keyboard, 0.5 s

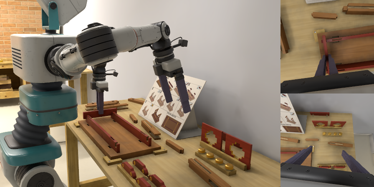R 133 256 958, 29 95 10, 33 0 -94, 128. L -205 423 1413, 0 100 0, 46 0 -89, 11. Base. Camera 494, 0 22 97, 100 -1 0

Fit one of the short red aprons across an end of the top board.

L> f1 s3 x11
